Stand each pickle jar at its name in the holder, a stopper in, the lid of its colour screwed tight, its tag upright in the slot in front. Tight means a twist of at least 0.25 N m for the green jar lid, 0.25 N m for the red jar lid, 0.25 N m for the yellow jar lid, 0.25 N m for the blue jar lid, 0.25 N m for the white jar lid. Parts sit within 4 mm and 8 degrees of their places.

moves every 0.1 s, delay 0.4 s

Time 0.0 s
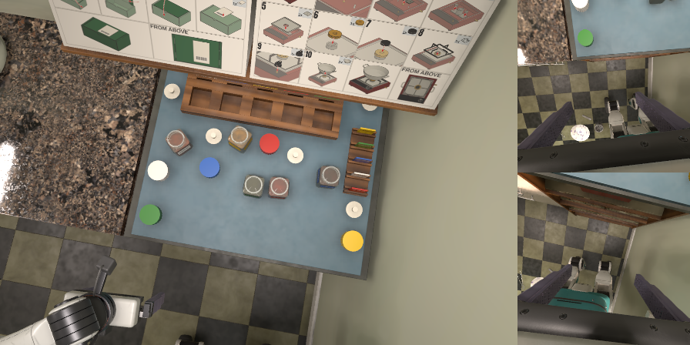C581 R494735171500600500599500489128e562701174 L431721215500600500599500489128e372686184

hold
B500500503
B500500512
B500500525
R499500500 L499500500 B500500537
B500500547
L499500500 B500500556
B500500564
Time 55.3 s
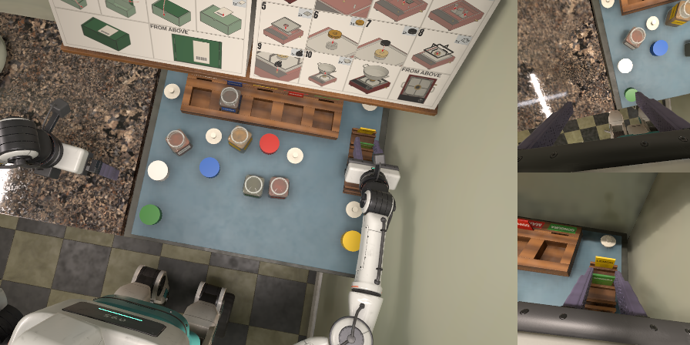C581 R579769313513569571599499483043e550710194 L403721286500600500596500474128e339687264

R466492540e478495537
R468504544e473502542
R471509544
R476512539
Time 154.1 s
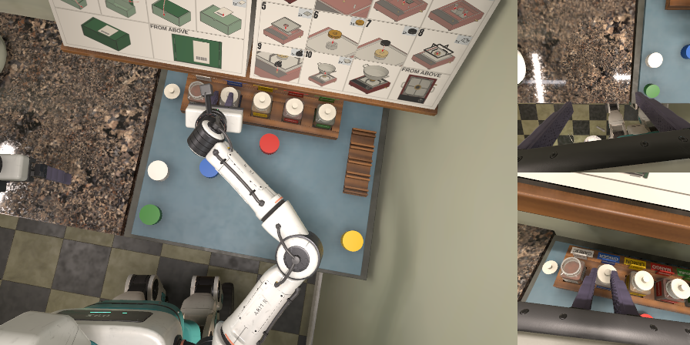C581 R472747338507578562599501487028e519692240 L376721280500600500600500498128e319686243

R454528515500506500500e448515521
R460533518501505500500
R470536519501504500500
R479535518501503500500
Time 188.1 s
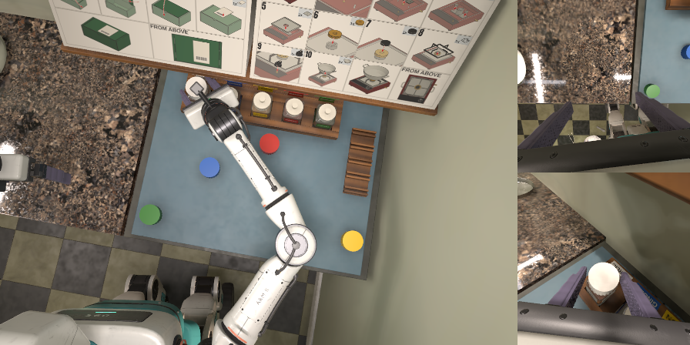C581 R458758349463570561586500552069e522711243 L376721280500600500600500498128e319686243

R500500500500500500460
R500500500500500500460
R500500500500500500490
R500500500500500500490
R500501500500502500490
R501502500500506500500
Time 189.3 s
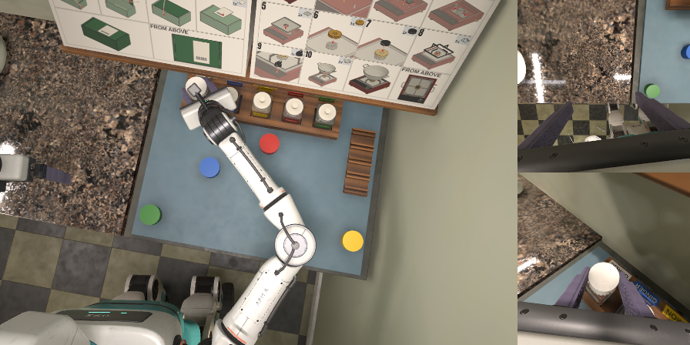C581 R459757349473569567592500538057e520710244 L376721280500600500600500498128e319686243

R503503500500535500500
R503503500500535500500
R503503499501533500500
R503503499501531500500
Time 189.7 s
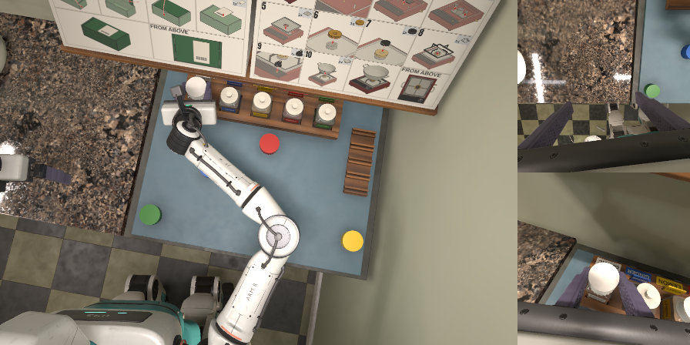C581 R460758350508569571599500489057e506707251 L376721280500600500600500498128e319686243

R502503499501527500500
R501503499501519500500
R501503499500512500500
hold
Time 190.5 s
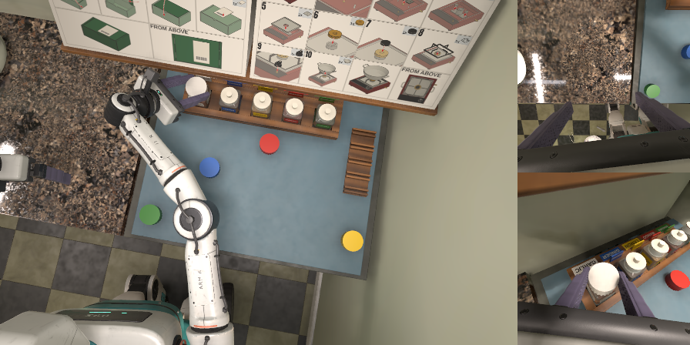C581 R461758349556569545563500422057e466711256 L375721280500600500600500498128e319686243

R500503500500500500512
hold
hold
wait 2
R500499500500499500500
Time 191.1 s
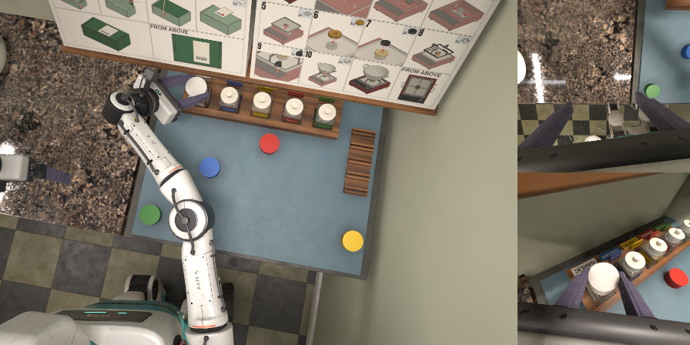C581 R461758349556569546563500422057e466711256 L376721280500600500600500498128e319686243

R500499500500494500500e518492502
R500499501500488500500
R500500502500479500500
R498500502500472500500
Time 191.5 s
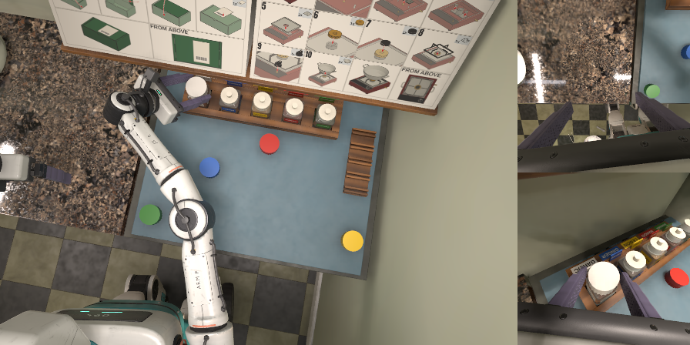C581 R461758349556569545563500422069e467711257 L376721280500600500600500498128e319686243

R498500501500468500500
R497500501499465501500
R497500501499463501500e556501482
R497501500499462500500
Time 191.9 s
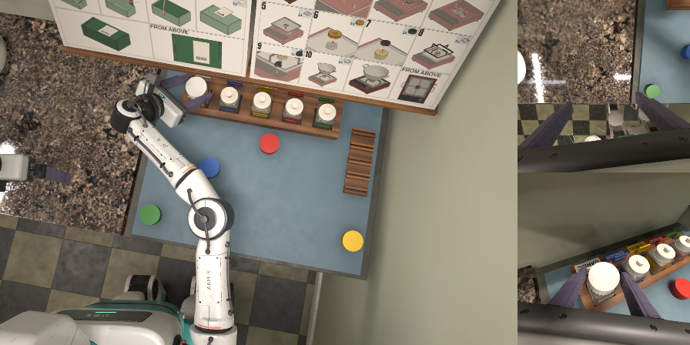C581 R461758349541568561583500445069e487707256 L376721280500600500600500498128e318686243

R496501500499463500500
R496500500499464500500e531505482
R497500500500466500500
R499499500500470500500
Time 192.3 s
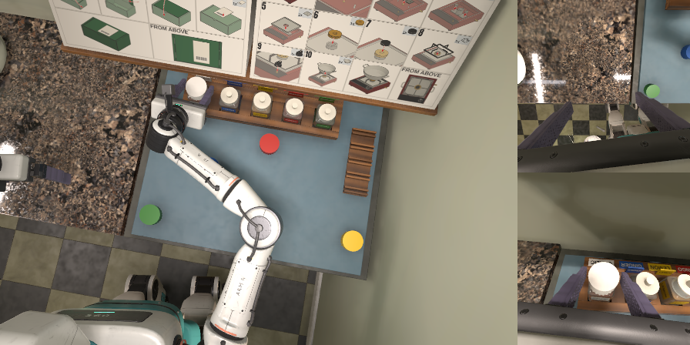C581 R460758350508569572599500489069e512708249 L376721280500600500600500498128e319686243

R499500500500474500500
R498500500501480501500
R498500499501488501500
R499500499500495500500
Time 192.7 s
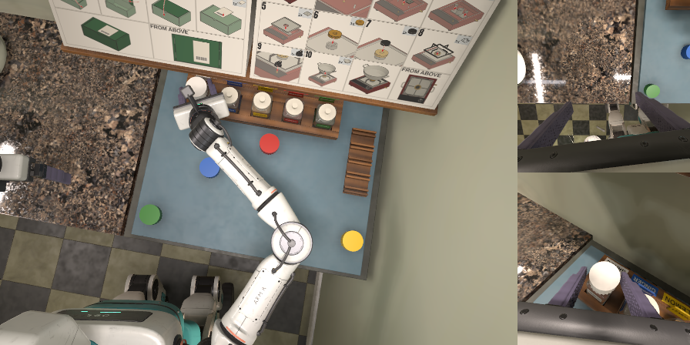C581 R458758349471570566591499541069e522712243 L376721280500600500600500498128e319687243

hold
hold
hold
R500500500500500500460
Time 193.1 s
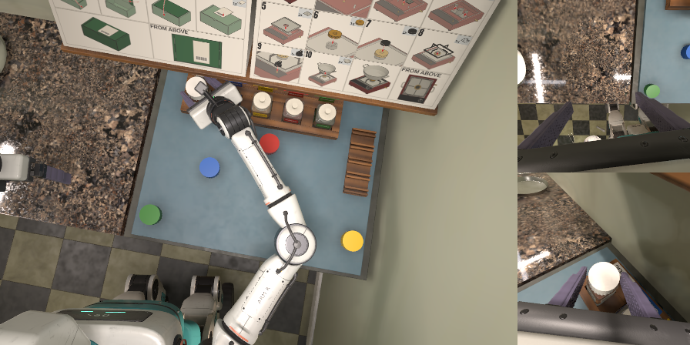C581 R458758349455569557578500562069e522716243 L376721280500600500600500498128e319687243

R500500500500500500460
R500500500500500500460
hold
R500500500500500499460
R500500500500500499490
R501500500500502500490
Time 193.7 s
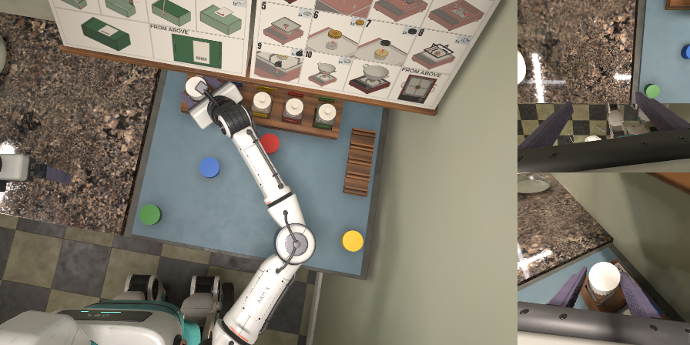C581 R458758349455569556578500563069e521716244 L376721280500600500600500498128e319687243

R502501501500507500490
R502502501499515499500
R502502501499523498500
R503502501499528499500e492491505
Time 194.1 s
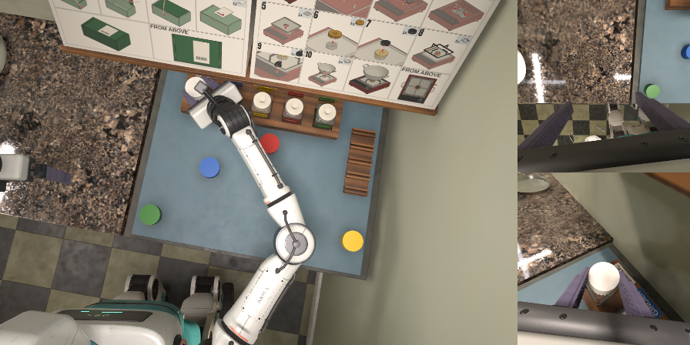C581 R458758349455569556578500562057e522715244 L376721280500600500600500498128e319687243

R504503501499532499500
R504502501500534500500
R504502500500536500500
R504502500499537500500
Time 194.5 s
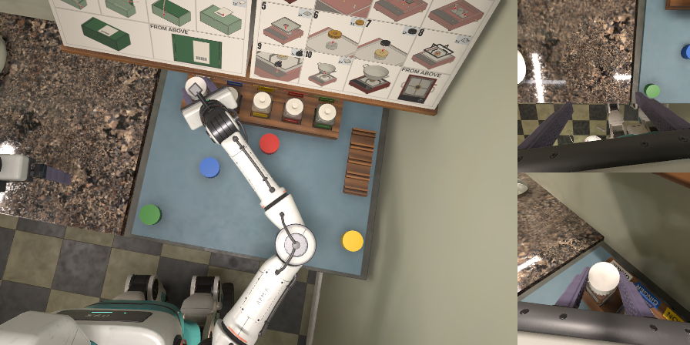C581 R458758350476569568594499534057e520711244 L375721280500600500600500498128e319686243

R504502500499538500500e445495520
R504502499500537500500e440497517
R504502499500534500500
R503502499500531500500
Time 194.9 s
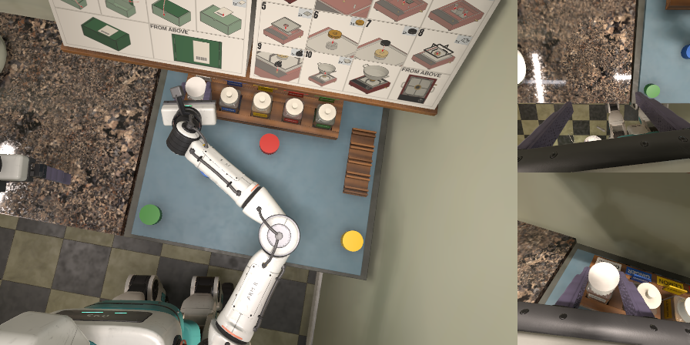C581 R460758350509569572599500487057e506709252 L376721280500600500600500498128e319686243

R502502498500524499500
R501501498500516499500
R501502499500509500500
hold
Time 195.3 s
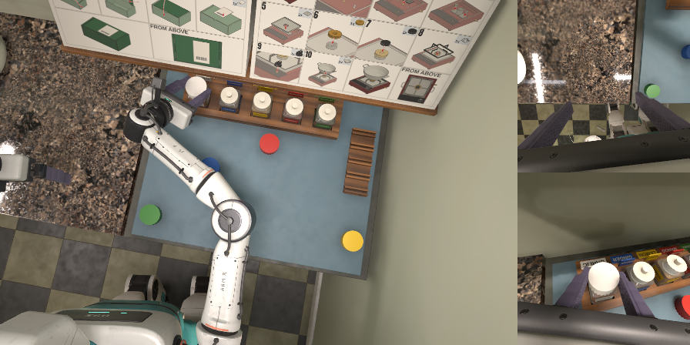C581 R461758349545570556578500438057e478709257 L375721280500600500600500498128e319686243

hold
R500501500499500500514
R500501500499500499512
hold
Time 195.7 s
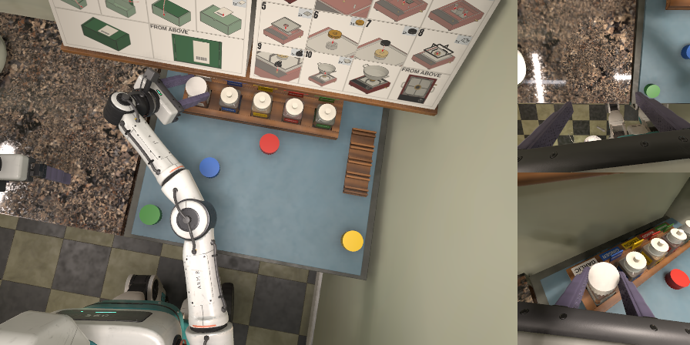C581 R461758349556569545563500422057e466711256 L375721280500600500600500498128e319686243

hold
R500500500500499500500
R500499500500496500500
R500498501500491500500
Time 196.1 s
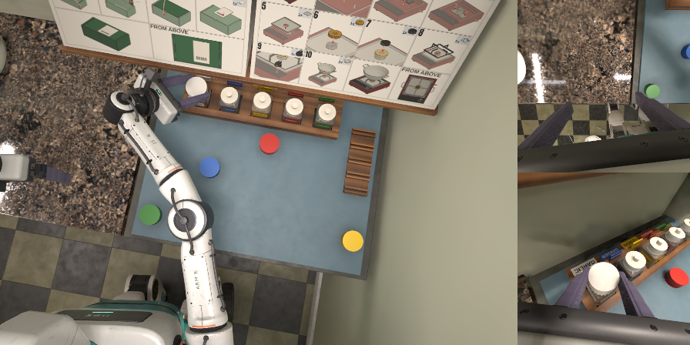C581 R461758349557569545562500422067e465712256 L376721280500600500600500498128e319686243

R499499502500483500500
R499500502500475500500e558492498
R499501501499470500500
R498501501499466501500
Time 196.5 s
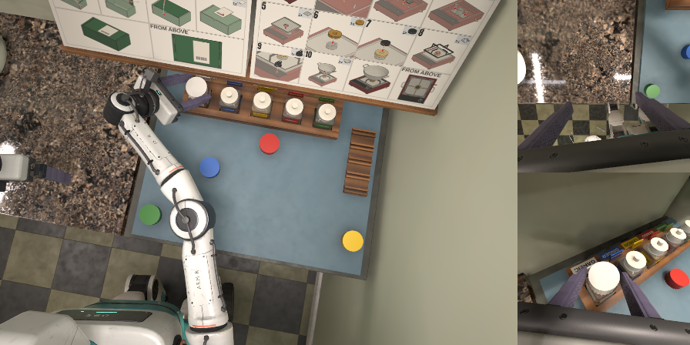C581 R461758349555569547566499425069e471711257 L375721280500600500600500498128e319686243

R496500501499463501500e558498484
R497500500499462501500e554501480
R497500500499463500500
R497501500499464500500
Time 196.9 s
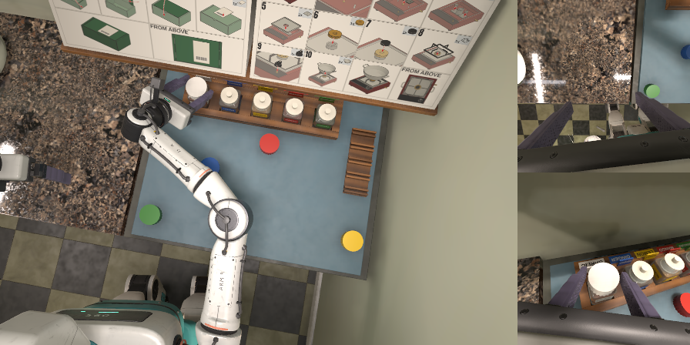C581 R461758350533569565590499456069e498708254 L376721280500600500600500498128e319686243

R497501500499465501500
R498500500499468501500
R498500500500471500500
R498500499501477500500
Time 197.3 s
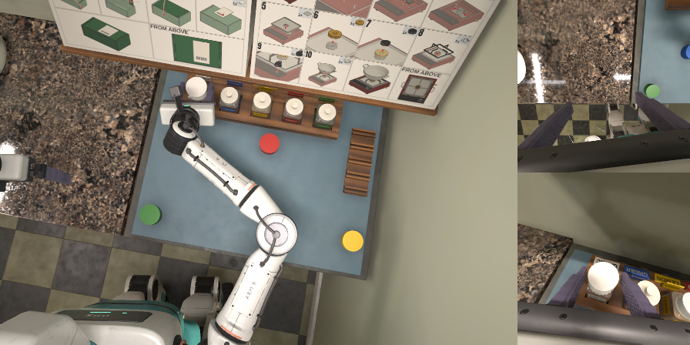C581 R459758349493570571599499511069e517710246 L376721280500600500600500498128e318686243

R499500499501484500500
R499500499500492500500
R499500500e499497501 Le500501500
hold
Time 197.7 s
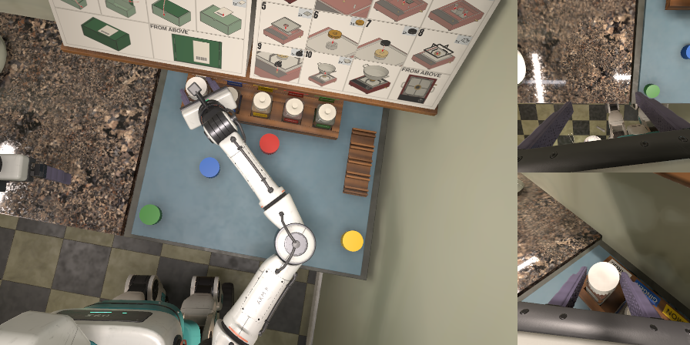C581 R458758349461570560584500554069e522715244 L376721280500600500600500498128e318686243

hold
R500501500500500500460
R500500500500500500460
R500500500500500500460
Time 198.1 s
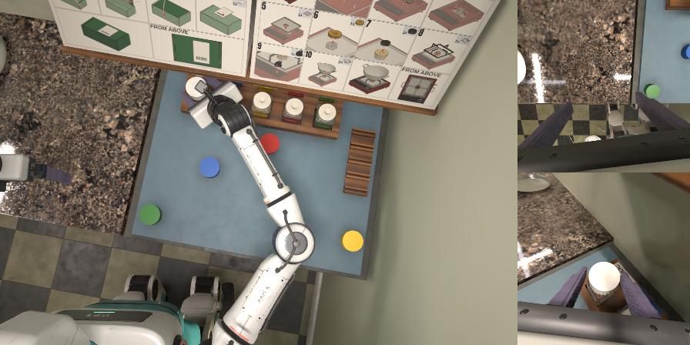C581 R458758349455570556578500563069e521716244 L375721280500600500600500498128e319687243

R500500500500500500460
R500500500500501500490
R500501500500505500490
R501502500500510500490
